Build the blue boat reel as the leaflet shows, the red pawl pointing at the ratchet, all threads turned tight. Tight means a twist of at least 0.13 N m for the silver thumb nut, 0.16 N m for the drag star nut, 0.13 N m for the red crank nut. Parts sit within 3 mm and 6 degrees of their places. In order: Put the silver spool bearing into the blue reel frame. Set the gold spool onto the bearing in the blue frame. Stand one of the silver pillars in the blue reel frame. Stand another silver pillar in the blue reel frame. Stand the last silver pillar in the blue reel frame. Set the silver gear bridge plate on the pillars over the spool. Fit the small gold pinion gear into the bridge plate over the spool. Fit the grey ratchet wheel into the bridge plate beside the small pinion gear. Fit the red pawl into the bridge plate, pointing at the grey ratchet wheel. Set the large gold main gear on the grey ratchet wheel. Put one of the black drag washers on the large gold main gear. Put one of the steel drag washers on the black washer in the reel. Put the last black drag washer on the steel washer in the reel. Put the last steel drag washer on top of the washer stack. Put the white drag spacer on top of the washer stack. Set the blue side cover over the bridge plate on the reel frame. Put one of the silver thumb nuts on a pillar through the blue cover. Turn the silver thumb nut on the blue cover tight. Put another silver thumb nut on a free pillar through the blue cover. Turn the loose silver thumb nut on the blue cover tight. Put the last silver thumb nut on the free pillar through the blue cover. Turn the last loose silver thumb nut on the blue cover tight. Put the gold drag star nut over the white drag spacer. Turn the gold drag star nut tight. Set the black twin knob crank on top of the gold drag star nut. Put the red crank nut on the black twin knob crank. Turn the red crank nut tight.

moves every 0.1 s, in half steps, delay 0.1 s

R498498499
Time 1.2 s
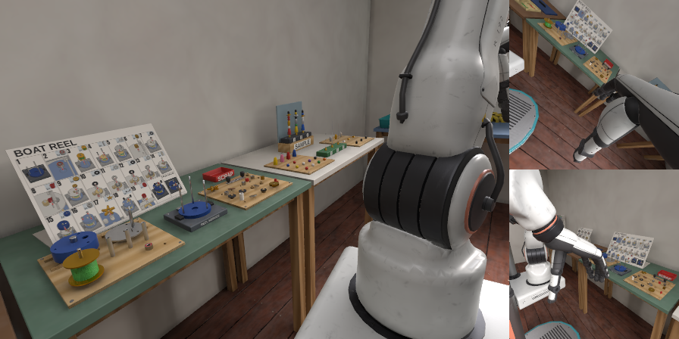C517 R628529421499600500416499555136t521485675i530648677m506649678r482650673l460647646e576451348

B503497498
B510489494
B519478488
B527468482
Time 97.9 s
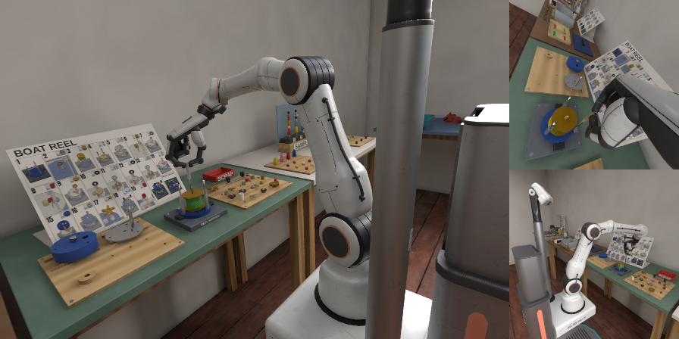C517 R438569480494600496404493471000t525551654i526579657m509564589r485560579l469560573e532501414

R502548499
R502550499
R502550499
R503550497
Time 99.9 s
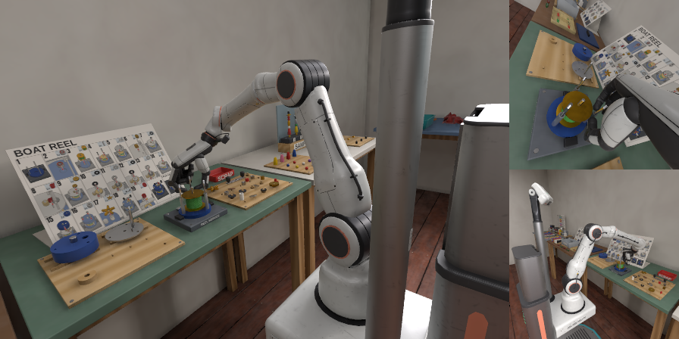C517 R438591480494600496404493471008t525546655i525588657m509561603r486557589l470556582e530503416

Rr500500503l501500502
R501496498r500500503
R501484498
R502466499
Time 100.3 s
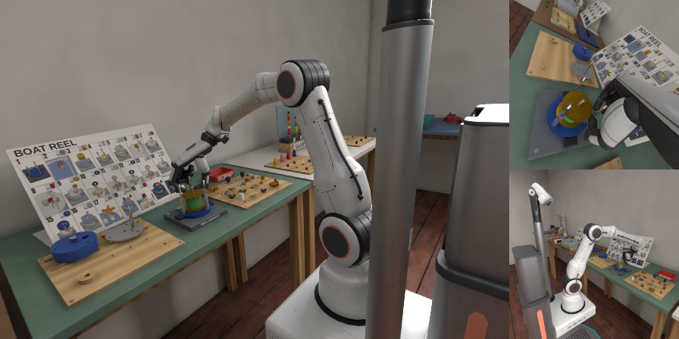C517 R438589480494600496404493471008t525546655i525588657m509562605r486557593l470556585e530502416

R502442499
R502428499
R499432496
R494444493500498500500
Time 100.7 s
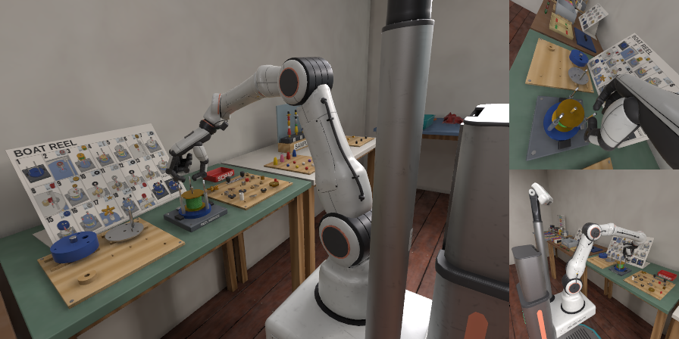C517 R438576480494600496404493471008t525546655i525588657m509562605r486557594l470556585e532501414

R480458481500492500500
R460472466500486500500
R439490451500480500500
R428502440500476500500
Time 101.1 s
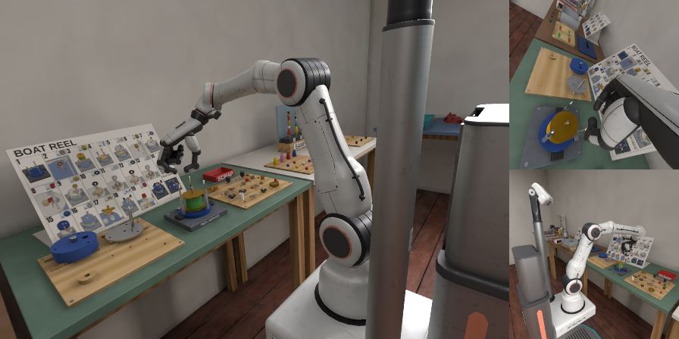C517 R429570473494600496408493462008t525546655i525588657m509562605r486557594l470556585e528503414

R422512436500474500500
R422518434500474500500
R425526437501476502500
R423528438501476502500
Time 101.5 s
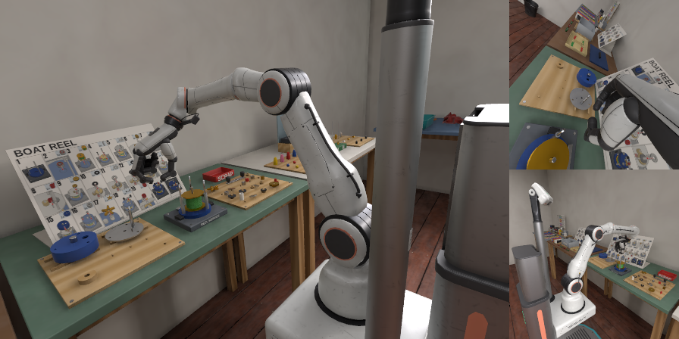C517 R412574460496600496417494445008t525546655i525588657m509562605r486557594l470556585e517507417

R426532441501476502500
R433534445499478502500
R452532458499484502500
R469526474499490502500
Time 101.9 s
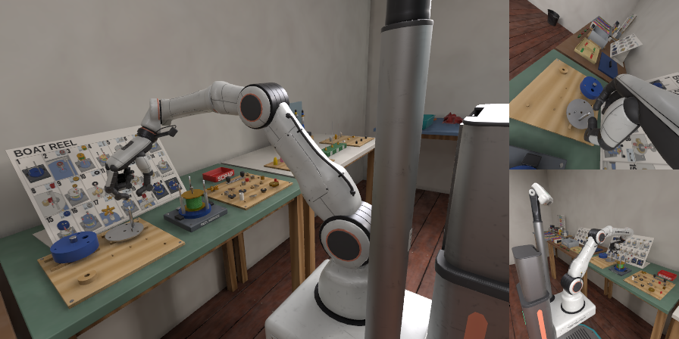C517 R398582448497600495427495432008t525546655i525588657m509562605r486557594l470556585e505515419

R488512489
hold
hold
R502498501501500502500
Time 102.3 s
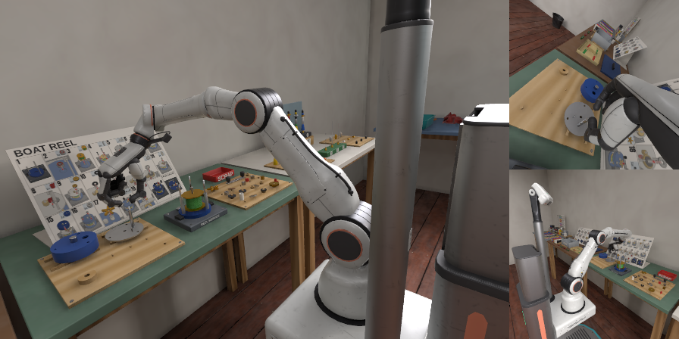C517 R396583446496600495428494431008t525546655i525588657m509562605r486557594l470556585e504516419

R502498501
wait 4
R502498501
hold
hold
hold
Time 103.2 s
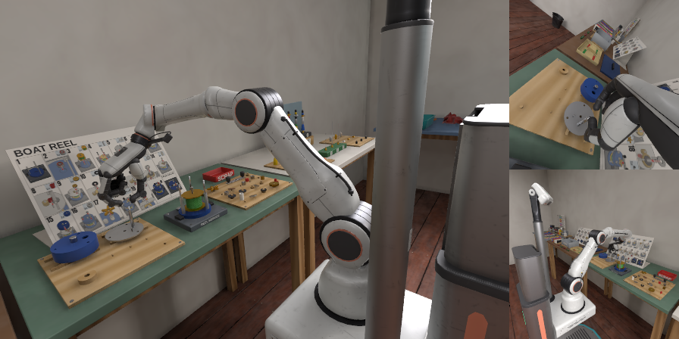C517 R396583447496600495428494431008t525546655i525588657m509562605r486557594l470556585e504516419

R504514501
R504534501
R502548501
R502552501
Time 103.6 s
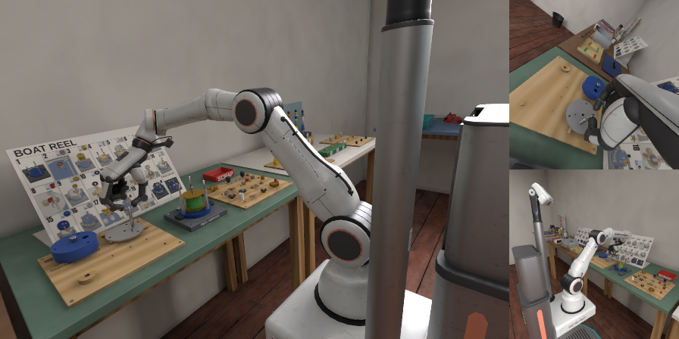C517 R396590447496600495428494431008t525546655i525588657m509562605r486557594l470556585e503516419

R502544499
R502532499
R504514499
R504504499
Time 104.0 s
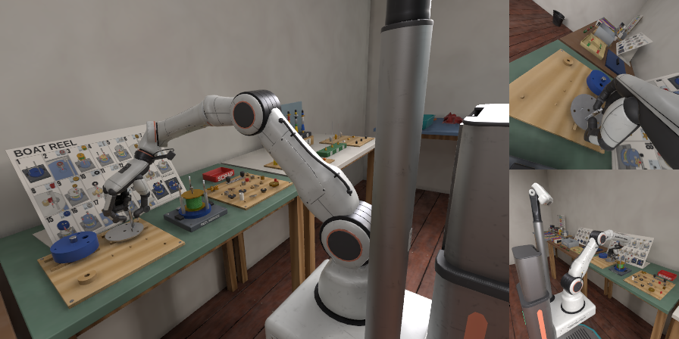C517 R396598447496600495428494431008t525546655i525588657m509562605r486557594l470556585e503517420

hold
Rt500503500i500497500
Rt500505500i501494500
hold
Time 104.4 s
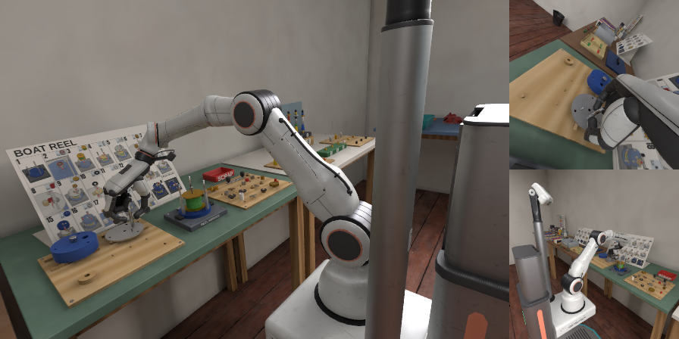C517 R396598447496600495428494431004t525548655i525585657m509562605r486557594l470556585e503517420

Rt500504500i501494500
Ri501494500
Rt500498500i501494500
Rt500501498i500498498
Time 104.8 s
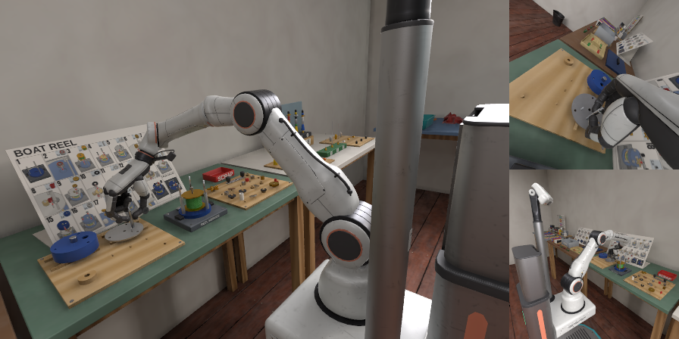C517 R396598447496600495428494431000t525550655i527579658m509562605r486557594l470556585e503517420

Rt501507496i501494495m500500497r500500497l500500497
Rt501513494i501491494m500499495r500500496l500500496
Rt502513494i502489494m500500495r500500496l501500496
Rt501513495m500500495r500500496l501501496
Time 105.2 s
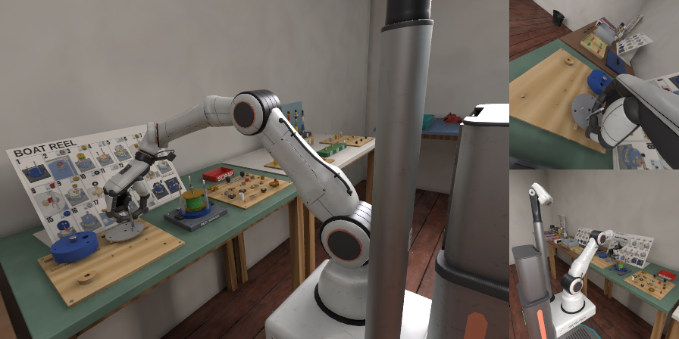C517 R396598447496600495428494431000t525552654i526578656m509562600r486557590l470556581e503517420

Ri502488494m500500496r500500496
Rm500500496r500501496l501501497
Rm500500496r500501496l500501497
Rt502512494m500500496r500501496l500501497
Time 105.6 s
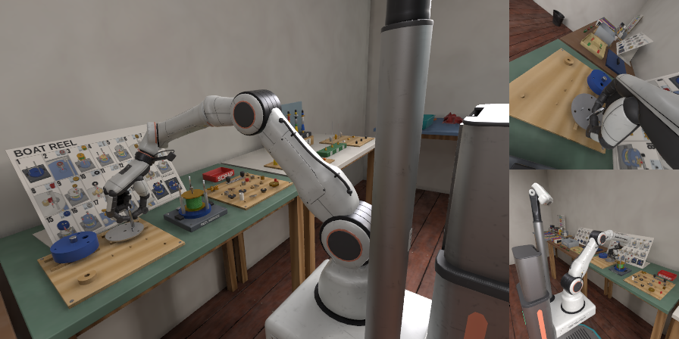C517 R396598447496600495428494431000t524553654i526578656m509562595r486558585l470557577e503517420

R502494499m500500496r499501496l500501497
R502482499m500501496r499501497l500501497
R502468499
R502448501m500502498r500502498l500501498
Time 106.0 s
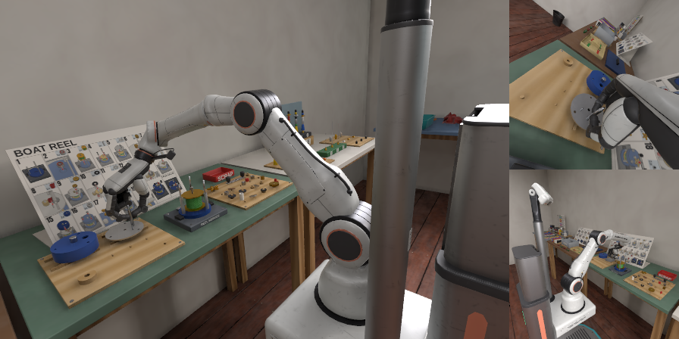C517 R396595447496600495428494431000t524553654i526578656m510563590r486559581l469559573e503517419

R505432503
R517416507
R531408514
R549412523
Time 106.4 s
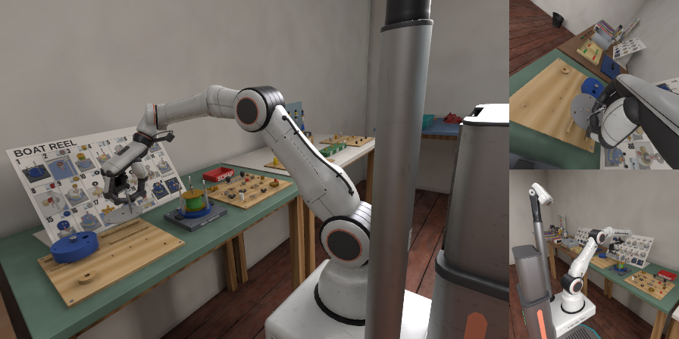C517 R399578449496600495428494431000t524553654i526578656m510564589r486560580l469559572e506514418

R562424533
R575436540
R582450544
R589462546
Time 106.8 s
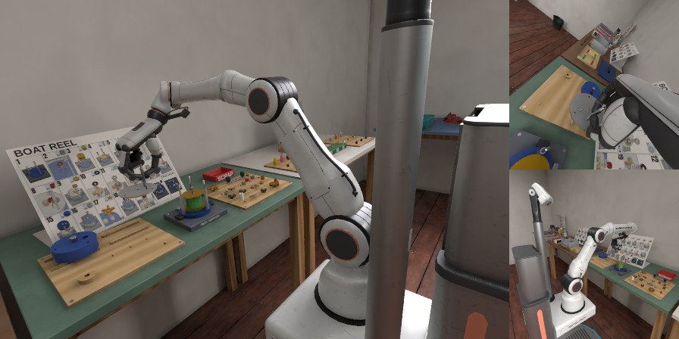C517 R414564457495600495428493431000t523553654i526578656m510564589r486560580l469559572e515509418

R594472549
R592486548
R592494549
R589506546
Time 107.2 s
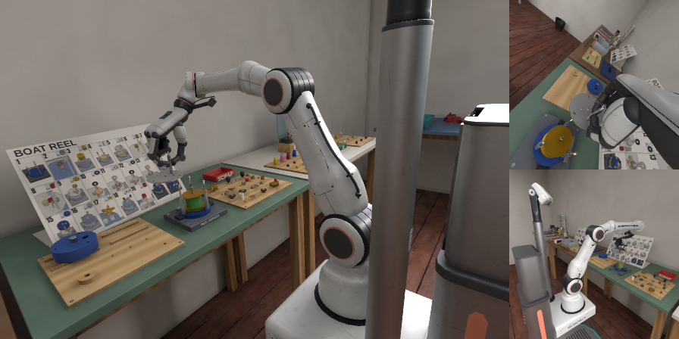C517 R433560467494600495428493431000t523553654i526578656m510564589r486560580l469559572e524505418

R584516544
R559524530
R534526517
R514518504
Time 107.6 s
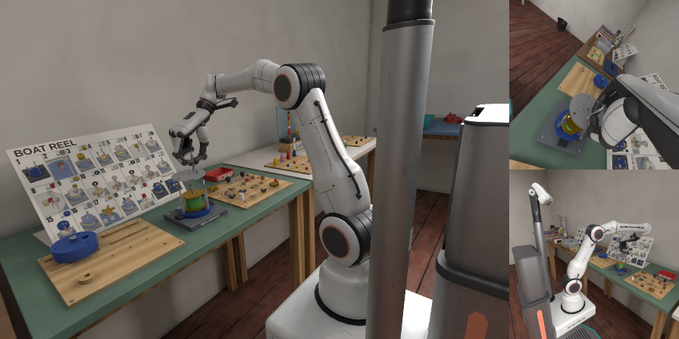C517 R446565474495600495428493431000t523553654i526578656m510564589r486560580l469559572e529504419

hold
hold
R502498499
hold
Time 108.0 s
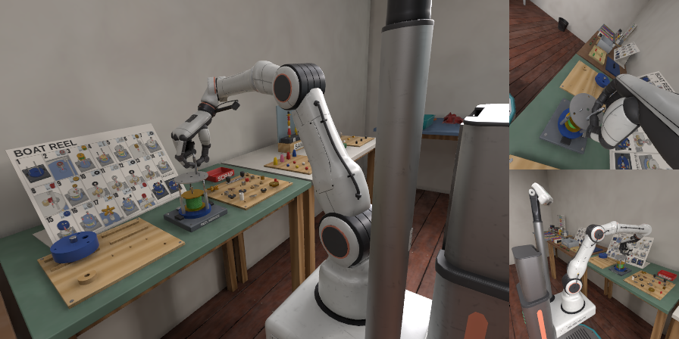C517 R446566474496600495428493431000t523553654i526578656m510564589r486560580l469559572e528504419

hold
Rt504512494i502489494r499501499
hold
hold
hold
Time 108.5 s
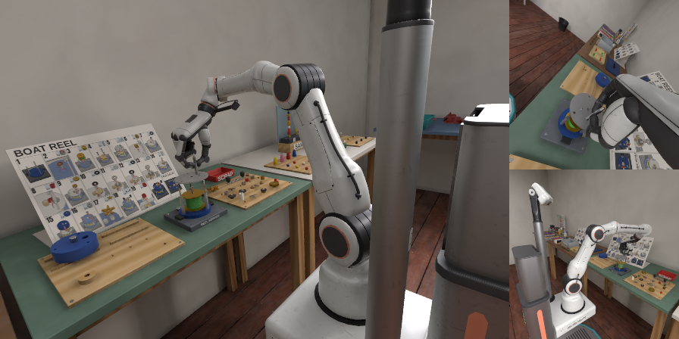C517 R446566474496600495428493431000t524553654i526578656m510564589r485561579l469559572e528504419

hold
R501498498
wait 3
R502498499500520500500
R501498502499536502500
R502496501499526502500
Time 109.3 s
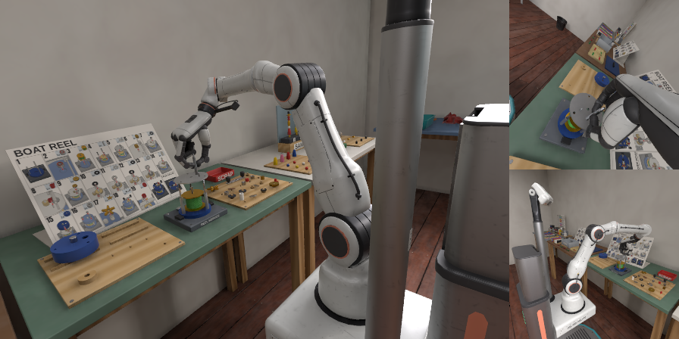C517 R446566474496600495422494438000t524553654i526578656m510564589r485561579l469559572e531502416

R502498501501510502500
hold
hold
hold
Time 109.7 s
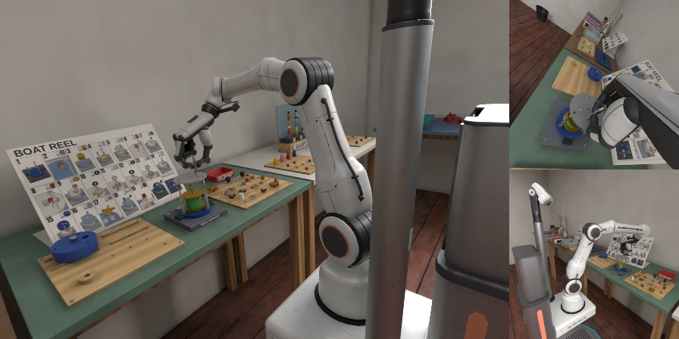C517 R446566474494600495417493445000t524553654i526578656m510564589r485561579l469559572e532502415

R501498498
R501504498502498501500
R502506499
R502506499500498500500
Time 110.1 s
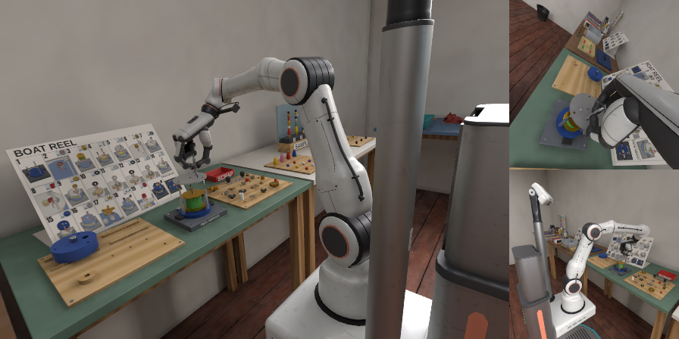C517 R446567474494600496417493444000t524553654i526578656m510564589r485561579l469559572e532501414

R504504499
R504504499
R502504499
R502506499
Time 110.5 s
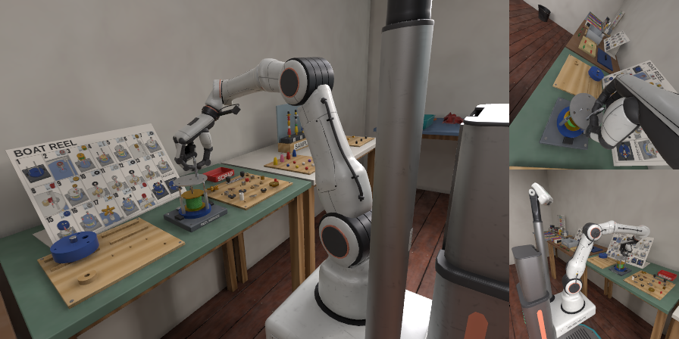C517 R446568474494600496418493444000t524553654i526578656m510564589r485561579l469559572e532502415

R501506498
R501506498
R501506498
R502504499
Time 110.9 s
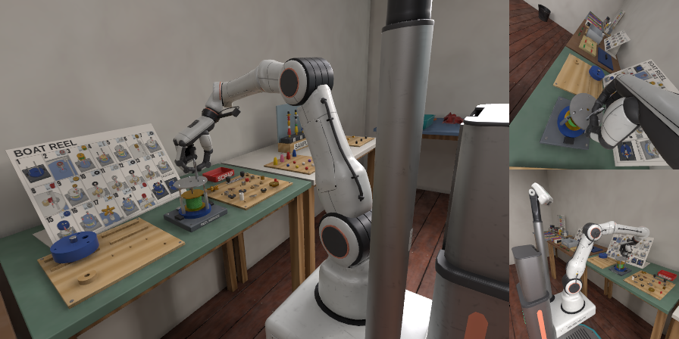C517 R446571474494600496418493444000t524553654i526578656m510564589r485561579l469559572e532502415

R502502499
R502504499
R502506499
R504506499
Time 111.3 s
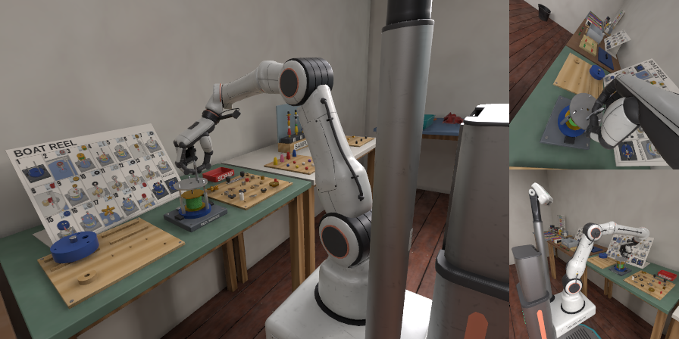C517 R446572474494600496418493444000t524553654i526578656m510564589r485561579l469559572e532502415

R504506499
R501506498
R501504498
R502504499
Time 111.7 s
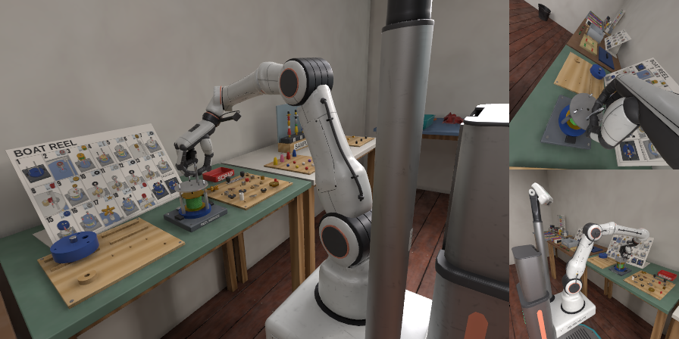C517 R446574474494600496418493444000t524553654i526578656m510564589r485561579l469559572e532502415

R502504499
R502506499
R502508499
R502510499
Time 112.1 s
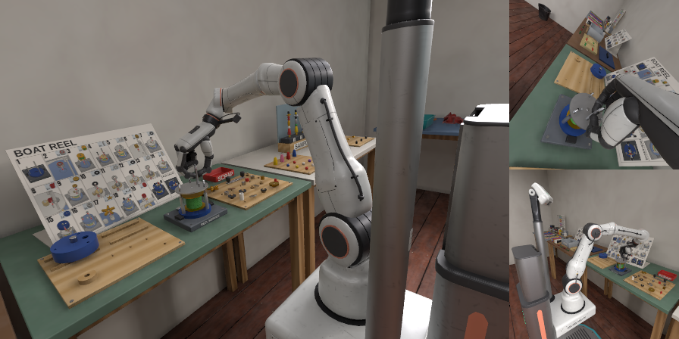C517 R446576474494600496418493444000t524553654i526578656m510564589r485561579l469559572e532502415

R503510497
R503508497
R502506499
R502508499
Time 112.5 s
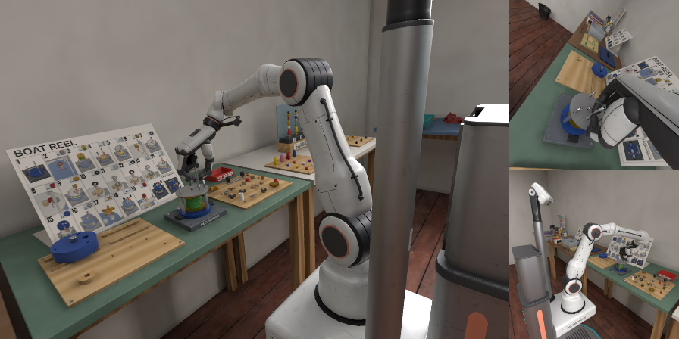C517 R446578474494600496418493444000t524553654i526578656m510564589r485561579l469559572e532502416

R502508499
hold
hold
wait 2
Rt502506497i501494497
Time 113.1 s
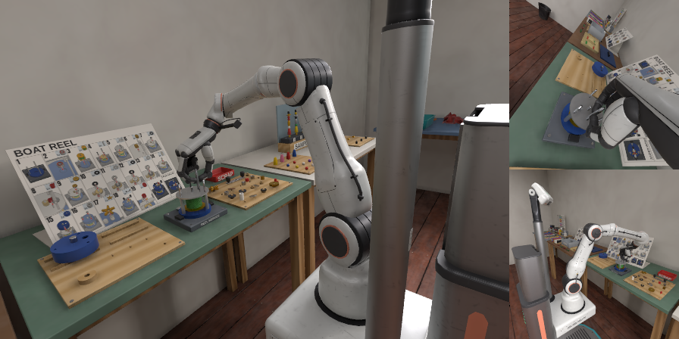C517 R446579474494600496418493444000t524552654i526578656m510564589r485561579l469559572e531502416

Rt501500500i500499500
Rt500499500i500501500
Rt500499500i500502500
Rt500498499i500502499
Rt500498499i500502499
Rt500495500i499506500m500498506r500498505l501498505
